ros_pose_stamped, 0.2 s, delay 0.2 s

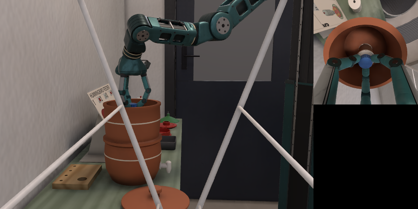R 621 5 249, -1 1 -100, -18 98 1, 27, tips 0 -23 152, 19 11 151, -18 10 152. Base. Camera 857 1000 418, -30 -94 -17, -95 31 -1
pose: {position: {x: 0.6212, y: 0.0047, z: 0.2491}, orientation: {x: 0.091, y: -0.996, z: -0.004, w: 0.002}}
gripper: {position: 0.0268}
thumb: {thumb_x: 0.0000, thumb_y: -0.0227, thumb_z: 0.1519}
index: {index_x: 0.0192, index_y: 0.0111, index_z: 0.1513}
middle: {middle_x: -0.0176, middle_y: 0.0102, middle_z: 0.1521}
base: {forward: 0.0000, left: 0.0000, turn_left: 0.000}

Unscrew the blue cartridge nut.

pose: {position: {x: 0.6193, y: 0.0046, z: 0.2500}, orientation: {x: 0.527, y: -0.850, z: -0.001, w: 0.004}}
gripper: {position: 0.0120}
thumb: {thumb_x: 0.0000, thumb_y: -0.0114, thumb_z: 0.1473}
index: {index_x: 0.0051, index_y: 0.0021, index_z: 0.1442}
middle: {middle_x: -0.0026, middle_y: 0.0015, middle_z: 0.1441}
